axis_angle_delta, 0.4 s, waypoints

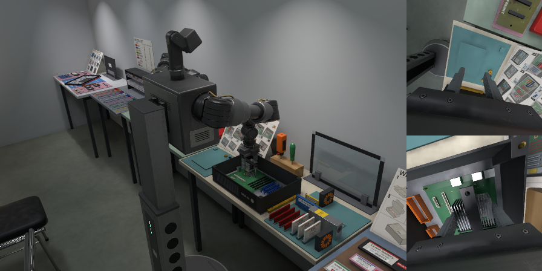R 471 40 75, 0 0 -100, 100 2 0, 70. L 373 374 232, 0 0 -100, 99 10 0, 43. Base. Camera -601 -1277 1054, 46 78 -42, 84 -54 -7

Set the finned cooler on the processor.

right position: 0.1 -0.1 -1.0; rotation: -0.73 -0.03 0.69 0.7; gripper: 6.0
left position: 0.0 0.0 0.0
base: 0.0 0.0 0.0
